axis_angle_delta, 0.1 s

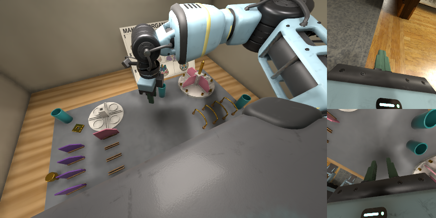R 465 -113 944, 0 0 -100, 80 -60 0, 28. L -161 268 388, -82 0 -57, 0 100 0, 0. Base. Head -25 56. Camera 182 -30 1290, 51 -24 -83, -42 -91 0

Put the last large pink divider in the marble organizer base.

right position: -0.6 6.7 -0.6; rotation: 0.04 -0.02 1.00 10.5
left position: 0.0 0.0 0.0; rotation: -0.44 0.89 -0.12 0.1; gripper: 0.0
base: 0.0 0.0 0.0
